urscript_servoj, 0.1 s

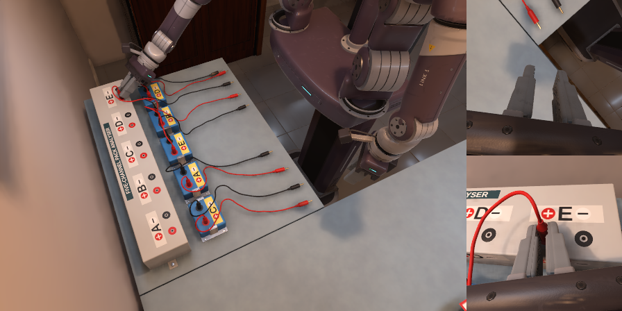R joints 19 32 80 31 -61 -30 -141, 626 -285 106, 82 17 -55, 21 -98 1, 11. L joints 62 -7 33 136 -158 -25 -134, 175 336 199, 11 -14 -98, -77 -64 0, 25. Torso joints 796. Base. Camera 613 550 870, -24 -49 -84, -90 43 0
servoj([0.3380, 0.5526, 1.4009, 0.5415, -1.0642, -0.5168, -2.4691]) # right
rq_move(224) # right
servoj([1.0889, -0.1277, 0.5747, 2.3658, -2.7522, -0.4294, -2.3316]) # left
rq_move(187) # left
set_torso([0.796])
set_base([0.000, 0.000, 0.0000])

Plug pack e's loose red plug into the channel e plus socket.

servoj([0.3358, 0.5978, 1.3765, 0.5335, -1.0760, -0.5021, -2.4574]) # right
rq_move(255) # right
servoj([1.0785, -0.1282, 0.5690, 2.3681, -2.7571, -0.4313, -2.3162]) # left
set_torso([0.795])
set_base([0.000, 0.000, 0.0002])
